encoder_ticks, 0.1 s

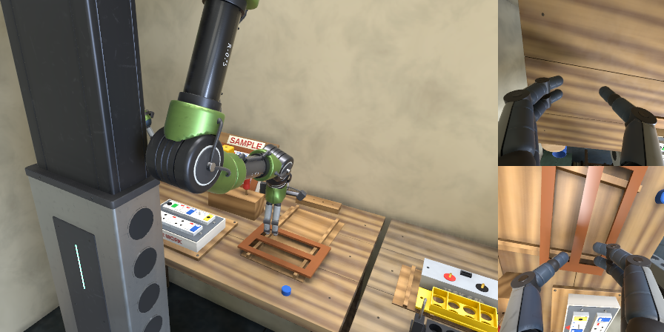R joints 4 -32 108 17 -42 152, 293 -214 82, -5 -1 -100, -96 -27 5, 36, tips 0 -27 145, 12 26 146, -12 26 146. L joints 40 20 63 33 -105 58, 471 470 124, 0 0 -100, 9 -100 0, 54, tips 0 36 146, 12 -34 147, -12 -35 147. Torso joints 825. Base. Camera -527 -574 676, 80 44 -41, 49 -87 3
2089,1683,3276,2243,1575,3773,36,0,-27,145,12,26,146,-12,26,146,2500,2275,2764,2427,848,2707,54,0,36,146,12,-34,147,-12,-35,147,825,0,0,2048

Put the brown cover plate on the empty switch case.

2186,1680,3234,2180,1672,3897,37,0,-27,146,12,25,146,-12,27,146,2500,2276,2763,2426,849,2707,54,0,36,146,12,-34,147,-12,-35,147,825,0,0,2048
